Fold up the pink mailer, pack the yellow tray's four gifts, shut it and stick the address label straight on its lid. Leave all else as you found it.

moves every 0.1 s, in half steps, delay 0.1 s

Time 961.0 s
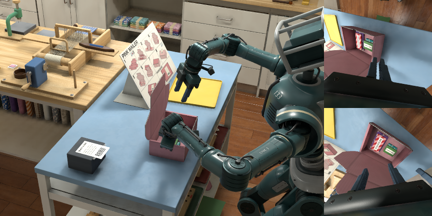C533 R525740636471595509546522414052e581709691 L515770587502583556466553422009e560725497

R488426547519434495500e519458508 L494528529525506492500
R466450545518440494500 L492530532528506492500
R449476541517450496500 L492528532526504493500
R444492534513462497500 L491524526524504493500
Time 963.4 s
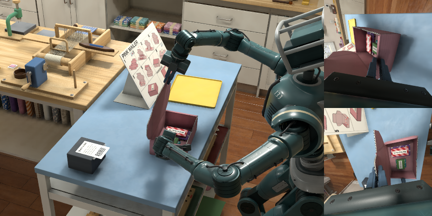C533 R512738653468594509590533473003e584707695 L515784604513559579469578446010e555738504

R497502500502500504500
R500504500506500521500
R504506501512502539500
R506508499515502548500
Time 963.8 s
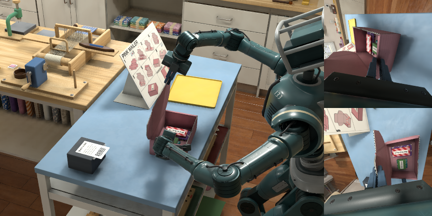C533 R512738653462592511588540474002e585708697 L515784604513559579469578446010e555738504

R506510499516500550500
R506510499515500548500
R504512501515502548500
R504512501513502547500
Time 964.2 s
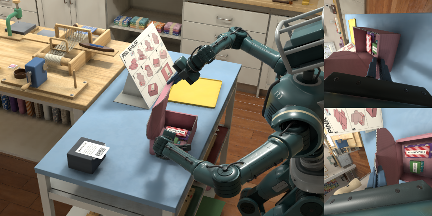C533 R514740652432570520568571480002e590710705 L515784604513559579469578446010e555739504

R503512503513502547500
R502514501513502547500e497520503
R500514503513500547500
R500514503513500547500
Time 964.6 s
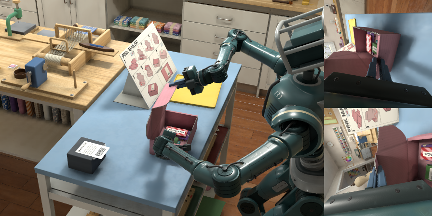C533 R516742652412539526537592489002e590714707 L515784604513559579469579446010e555738504

R499514502513502547500
R497514503513502547500
R497514503512502546500e484534482
R497512503511502540500e484528479
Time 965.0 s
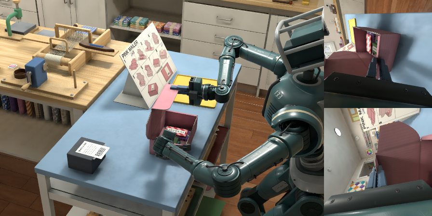C533 R516745651404502528502600500002e588722705 L515784604513559579469579446010e555738504

R496510502509500533500e486524483
R497508503505500525500
R499504502502500517500
R499502502501500508500
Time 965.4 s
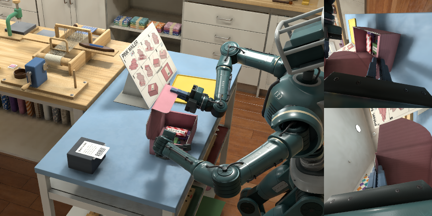C533 R516747651407475527477597508002e585727701 L515784604513559579469579446010e555739504

hold
hold
R497494503492502475500
R497488503484502450500e518460525 Le499500502
